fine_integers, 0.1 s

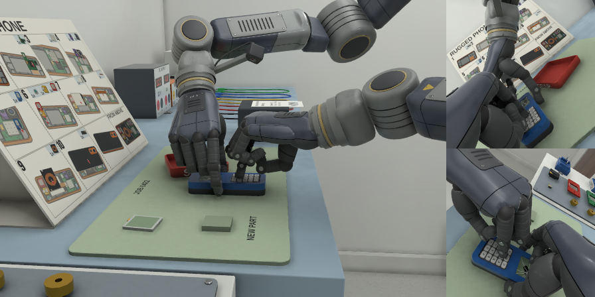R 468 -35 21, -21 -2 -98, -8 100 0, 31, tips 15 14 125, 15 78 126, 6 43 74, -10 40 66, -21 39 60. L 432 -34 33, 51 -10 -85, -84 15 -52, 0, tips 21 -44 81, 17 -50 125, 6 -43 75, -10 -40 66, -22 -39 60. Base. Camera 335 584 243, 20 -94 -26, -98 -20 -2
46796,-3476,2113,1195,-29293,149,3119,1525,1422,12476,1496,7756,12570,591,4325,7443,-966,3981,6624,-2084,3931,5966,43218,-3443,3320,-17516,21040,-6000,0,2130,-4409,8078,1676,-5026,12527,604,-4349,7452,-1002,-3991,6578,-2184,-3917,5967,0,0,0

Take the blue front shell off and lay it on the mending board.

46882,-3489,2092,1194,-29290,144,1330,1726,4071,11826,1845,4852,11720,591,4325,7193,-966,4031,6424,-2084,3931,5767,43231,-3324,2208,-17616,21132,-5731,0,2125,-4406,8073,1776,-4334,12319,619,-4393,7478,-1005,-3992,6569,-2175,-3919,5958,-6,3,-1
